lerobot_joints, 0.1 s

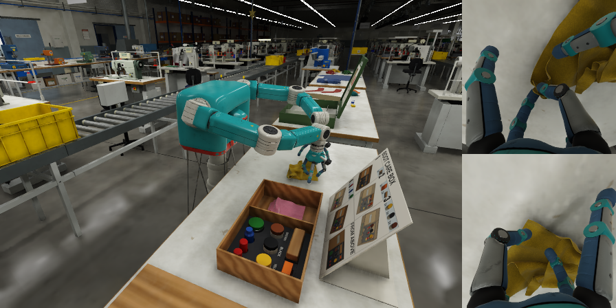R joints 77 17 -68 62 76 -87 -118, 526 -36 35, -1 1 -100, -100 7 1, 31, tips 0 -23 122, 92 0 112, 0 21 122, -95 0 110. L joints 82 34 -81 79 -92 79 -31, 513 115 51, 0 1 -100, -5 -100 -1, 0, tips 0 5 123, 75 0 122, 0 -8 123, -76 0 121. Torso joints 433. Base. Camera 555 -1097 616, -36 83 -43, 92 39 -1
{"right_j1.pos": 76.8, "right_j2.pos": 16.5, "right_j3.pos": -67.6, "right_j4.pos": 61.6, "right_j5.pos": 75.5, "right_j6.pos": -87.1, "right_j7.pos": -118.0, "right_grip.pos": 25, "right_thumb_x.pos": 0.0, "right_thumb_y.pos": -23.0, "right_thumb_z.pos": 122.2, "right_index_x.pos": 91.7, "right_index_y.pos": 0.0, "right_index_z.pos": 112.5, "right_middle_x.pos": 0.0, "right_middle_y.pos": 21.5, "right_middle_z.pos": 122.2, "right_ring_x.pos": -95.0, "right_ring_y.pos": 0.0, "right_ring_z.pos": 109.5, "left_j1.pos": 82.4, "left_j2.pos": 33.7, "left_j3.pos": -81.5, "left_j4.pos": 78.8, "left_j5.pos": -91.8, "left_j6.pos": 79.4, "left_j7.pos": -31.5, "left_grip.pos": 0, "left_thumb_x.pos": 0.0, "left_thumb_y.pos": 4.8, "left_thumb_z.pos": 122.6, "left_index_x.pos": 75.0, "left_index_y.pos": 0.0, "left_index_z.pos": 121.9, "left_middle_x.pos": 0.0, "left_middle_y.pos": -8.0, "left_middle_z.pos": 123.0, "left_ring_x.pos": -75.6, "left_ring_y.pos": 0.0, "left_ring_z.pos": 121.5, "t1.pos": 433.1, "forward.pos": 0.0, "left.pos": 0.0, "turn_left.pos": 0.0}

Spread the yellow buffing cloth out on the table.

{"right_j1.pos": 76.1, "right_j2.pos": 16.0, "right_j3.pos": -68.0, "right_j4.pos": 60.9, "right_j5.pos": 74.9, "right_j6.pos": -86.1, "right_j7.pos": -118.4, "right_grip.pos": 30, "right_thumb_x.pos": 0.0, "right_thumb_y.pos": -25.5, "right_thumb_z.pos": 123.0, "right_index_x.pos": 93.8, "right_index_y.pos": 0.0, "right_index_z.pos": 110.4, "right_middle_x.pos": 0.0, "right_middle_y.pos": 25.3, "right_middle_z.pos": 123.5, "right_ring_x.pos": -96.5, "right_ring_y.pos": 0.0, "right_ring_z.pos": 108.2, "left_j1.pos": 82.4, "left_j2.pos": 33.7, "left_j3.pos": -81.5, "left_j4.pos": 78.8, "left_j5.pos": -91.7, "left_j6.pos": 79.4, "left_j7.pos": -31.5, "left_grip.pos": 0, "left_thumb_x.pos": 0.0, "left_thumb_y.pos": -5.4, "left_thumb_z.pos": 116.4, "left_index_x.pos": 75.9, "left_index_y.pos": 0.0, "left_index_z.pos": 121.5, "left_middle_x.pos": 0.0, "left_middle_y.pos": 8.5, "left_middle_z.pos": 113.0, "left_ring_x.pos": -75.2, "left_ring_y.pos": 0.0, "left_ring_z.pos": 121.6, "t1.pos": 433.1, "forward.pos": -0.1, "left.pos": 0.0, "turn_left.pos": 0.0}
